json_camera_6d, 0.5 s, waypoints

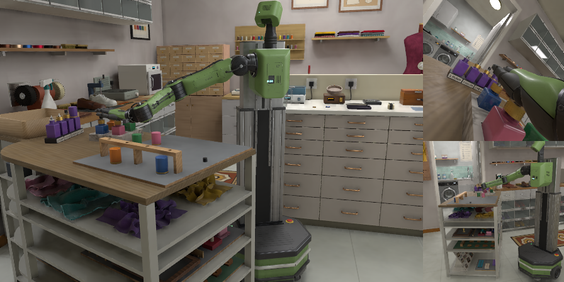R -471 -57 1648, -53 69 49, -66 -70 27, 29, tips 55 104 74, 27 143 97, 4 153 102, -17 145 97. Base. Camera 1260, -2 -97 -24
{"arm": {"position": [-0.471, -0.057, 1.648], "rotation": [-0.533, 0.182, -0.826, -0.659, -0.702, 0.271], "gripper": 0.029, "thumb": [0.055, 0.104, 0.074], "index": [0.027, 0.143, 0.097], "middle": [0.004, 0.153, 0.102], "ring": [-0.017, 0.145, 0.097]}, "base": [0.000, 0.000, 0.000]}

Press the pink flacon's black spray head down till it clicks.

{"arm": {"position": [-0.470, -0.051, 1.649], "rotation": [-0.526, 0.191, -0.829, -0.671, -0.693, 0.265], "gripper": 0.029, "thumb": [0.055, 0.104, 0.075], "index": [0.027, 0.143, 0.096], "middle": [0.004, 0.153, 0.102], "ring": [-0.018, 0.144, 0.097]}, "base": [0.000, 0.000, 0.000]}
